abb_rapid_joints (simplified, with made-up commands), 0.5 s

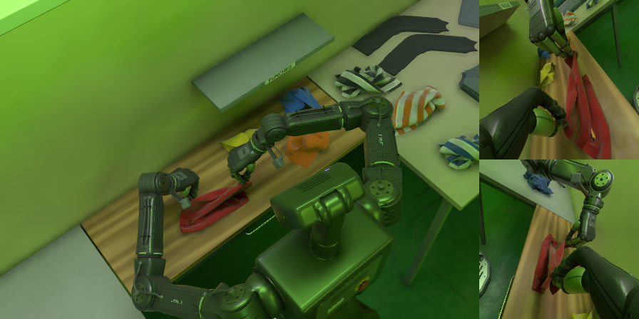R joints 76 47 -80 112 84 -56 -5, 438 -80 938, -1 0 -100, 37 93 0, 0, tips 15 41 125, 23 50 126, 6 46 125, -11 43 56, -22 42 51. L joints 52 25 -44 87 74 -80 -36, 514 69 897, 0 -1 -100, -21 98 -1, 0, tips 15 -37 125, 24 -49 125, 7 -49 126, -10 -43 56, -22 -42 51. Torso joints 417. Base. Camera -325 439 2433, 46 -31 -83, -62 -79 -5
T_ROB_R: MoveAbsJ [75.8,46.7,-80.1,111.8,84.1,-56.5,-4.9], v10, fine, tool0;
T_ROB_R: g_MoveTo 0.0;
T_ROB_R: Set_thumb [15.0,41.4,125.0];
T_ROB_R: Set_index [23.0,49.8,125.5];
T_ROB_R: Set_middle [6.5,45.6,124.7];
T_ROB_R: Set_ring [-10.5,42.6,55.8];
T_ROB_R: Set_little [-22.0,41.9,50.9];
T_ROB_L: MoveAbsJ [51.6,25.4,-44.1,86.5,73.8,-79.6,-35.9], v10, fine, tool0;
T_ROB_L: g_MoveTo 0.0;
T_ROB_L: Set_thumb [14.9,-37.4,125.4];
T_ROB_L: Set_index [23.6,-48.6,125.2];
T_ROB_L: Set_middle [7.2,-48.6,126.4];
T_ROB_L: Set_ring [-10.1,-42.6,55.8];
T_ROB_L: Set_little [-21.9,-41.7,50.7];
Set_torso [416.6];
Set_base [0.0,0.0,0.0];

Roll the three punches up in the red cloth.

T_ROB_R: MoveAbsJ [74.7,48.2,-80.5,115.9,81.5,-55.8,-1.9], v50, fine, tool0;
T_ROB_R: Set_thumb [17.6,66.1,114.5];
T_ROB_R: Set_index [19.7,37.8,120.2];
T_ROB_R: Set_middle [4.7,36.7,119.4];
T_ROB_R: Set_ring [-10.6,42.5,56.2];
T_ROB_R: Set_little [-21.5,41.9,50.8];
T_ROB_L: MoveAbsJ [49.0,33.4,-42.3,100.4,73.3,-80.1,-23.6], v150, fine, tool0;
T_ROB_L: Set_thumb [17.0,-57.2,118.4];
T_ROB_L: Set_index [22.0,-41.5,122.1];
T_ROB_L: Set_middle [5.3,-39.1,121.4];
T_ROB_L: Set_ring [-10.3,-42.8,55.6];
T_ROB_L: Set_little [-21.5,-41.7,50.6];
